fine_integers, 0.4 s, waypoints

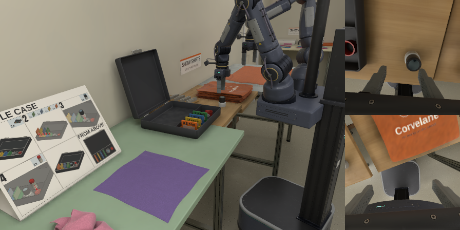R 349 -50 223, 0 0 -100, 0 -100 0, 110. L 357 222 109, 0 1 -100, 30 -95 -1, 59. Base. Camera -459 1364 514, 68 -63 -37, -69 -72 -4
34893,-4954,22254,31400,5,-34,11000,35655,22186,10868,-30941,-4767,-50,5871,0,0,0

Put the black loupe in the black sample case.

34853,-4908,22265,31408,5,-21,11000,36370,19458,10740,-31031,-5020,-21,5871,18,-1,-1
